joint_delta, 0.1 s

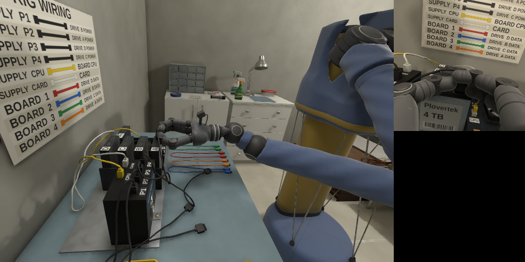R joints 56 4 116 121 -34 -34 45, 248 -979 977, 6 -100 -1, -99 -7 11, 3, tips 0 -16 158, 15 -2 155, -15 21 162. Torso joints 684. Base. Camera 787 -902 1231, -91 9 -41, 7 100 7

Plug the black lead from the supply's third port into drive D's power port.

R499500502497500502501497t500513492i500498499m500483492 B500500500
